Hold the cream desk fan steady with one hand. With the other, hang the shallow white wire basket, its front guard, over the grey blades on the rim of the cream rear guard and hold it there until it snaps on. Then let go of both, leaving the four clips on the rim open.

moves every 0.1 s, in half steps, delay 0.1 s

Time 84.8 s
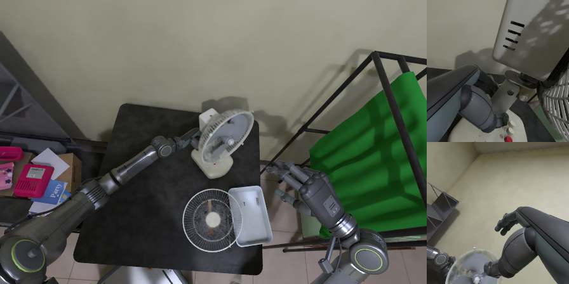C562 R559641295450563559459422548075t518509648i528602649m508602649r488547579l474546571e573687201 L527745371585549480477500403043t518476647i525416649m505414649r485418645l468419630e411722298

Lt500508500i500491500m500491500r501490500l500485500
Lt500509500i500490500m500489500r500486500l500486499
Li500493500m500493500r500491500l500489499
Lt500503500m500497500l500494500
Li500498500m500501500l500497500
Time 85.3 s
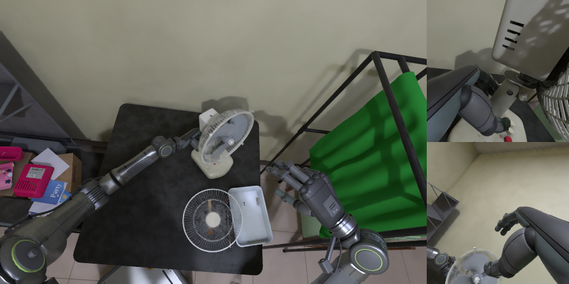C562 R559641295450563559459422548075t518509648i528602649m508602649r488547579l474546571e573687201 L527745371585549480476500403065t518486648i525404649m505401649r485402645l467402630e411722298

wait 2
L498496498
L496496498
L490492501
L482490502
L470486506
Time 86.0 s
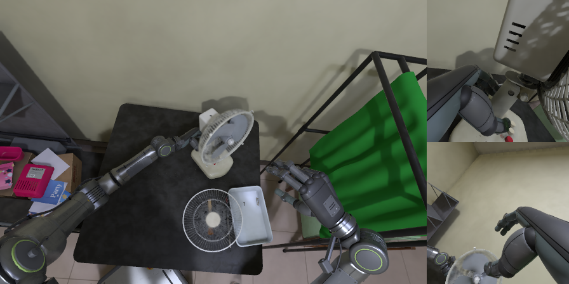C562 R559641295450563559459422548075t518509648i528602649m508602649r488547579l474546571e573687201 L526745371585549480477500403066t518486648i525403649m505403649r485402645l467400630e411722299

L459484507
L449480508
L441478511
L443476511
L449478510
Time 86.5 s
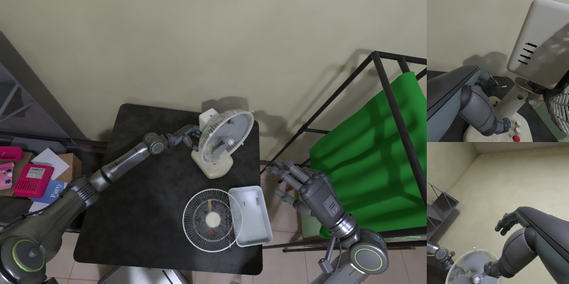C562 R559641295450563559459422548075t518509648i528602649m508602649r488547579l474546571e573687201 L517742374585549480477500403066t518486648i525403649m505403649r485402645l467400630e403720300

L461484507
L472486503
hold
L492494499
hold
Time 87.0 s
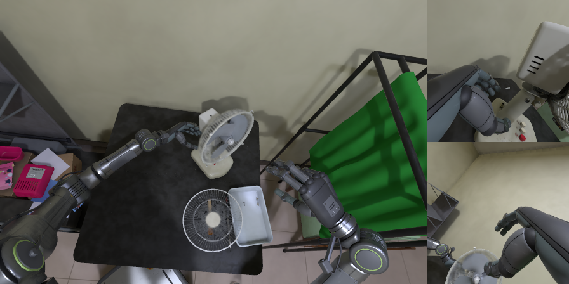C562 R559641295450563559459422548075t518509648i528602649m508602649r488547579l474546571e573687201 L511739375585549480477500403066t518486648i525403649m505403649r485402645l467400630e395717302

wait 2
Lt500500501i500498500
Lt500506501i500492501m500496500r500507498l500501500
Lt500515501i501486501m501487501r501528486l503520499
Lt500522500i503478500m502478501r502548459l507547481
Lt500521498i503481498m503477500r503541442l508551454
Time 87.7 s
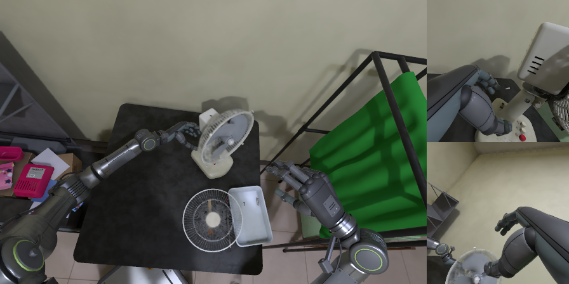C562 R559641295450563559459422548075t518509648i528602649m508602649r488547579l474546571e573687201 L510739375585549480477500403085t518496649i526392651m505395650r486421637l469412630e395717302

Li502488498m502485499r502521453l504531445
Lr501503474l500507463
Ll500499484
Lr500499496l500499496
L489492495496500500500t500492501i500505501m500503500l501500497
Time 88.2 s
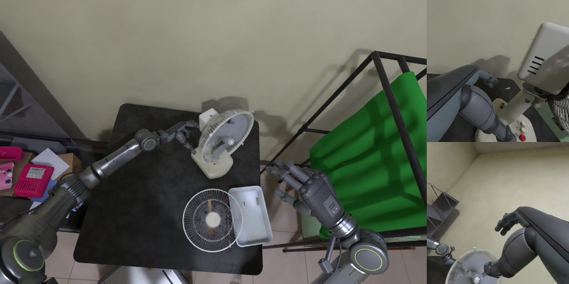C562 R559641295450563559459422548075t518509648i528602649m508602649r488547579l474546571e573687201 L510739375585549480477500403114t518513647i528376648m508376649r488452580l474454573e395717302

L469486494492500501500t500489501i500509501m500507500
L458480485484500504500t500487501i500511501m500510500
L460480473477500507500t500488500i500511500m500511500
L471484459471500510500t500489500i500510500m500511500
L482488450467498512500t500489500i500510500m500511500
